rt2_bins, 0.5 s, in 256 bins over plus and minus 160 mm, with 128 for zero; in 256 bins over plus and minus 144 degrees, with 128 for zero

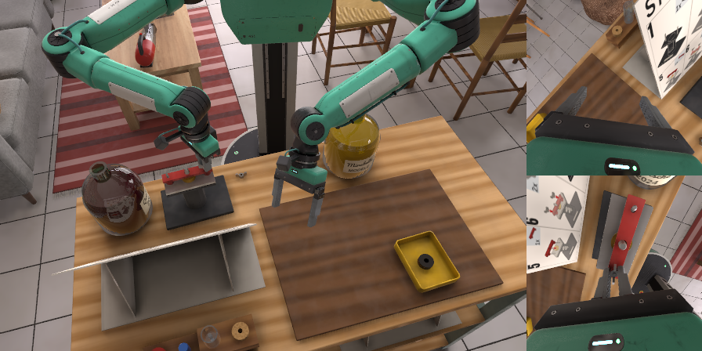R 549 -213 170, 0 -1 -100, -76 -65 0, 14. L 723 13 199, 51 -18 -84, -66 -71 -25, 100. Base. Camera 1185 -40 975, -59 -2 -81, 2 100 -4

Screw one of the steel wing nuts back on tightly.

0 128 127 128 128 128 138 159 128 128 128 128 128 128 23 128 128 128
